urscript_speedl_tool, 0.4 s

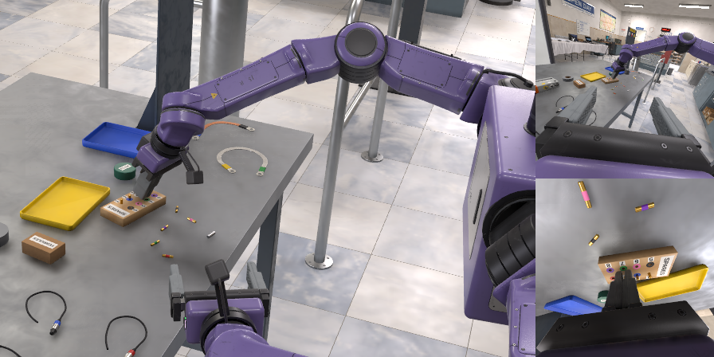R -166 857 1501, -35 90 24, -55 0 -83, 4. L -13 697 998, -18 7 98, 98 -1 18, 94. Camera 894, 4 48 88, 100 -9 0

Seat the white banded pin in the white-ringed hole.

speedl(in_tool([0.004, 0.002, -0.004, 0.00, 0.00, 0.00]), a=5) # right
rq_move(255) # right
speedl(in_tool([0.000, 0.000, 0.000, 0.00, 0.00, 0.00]), a=5) # left
rq_move(0) # left
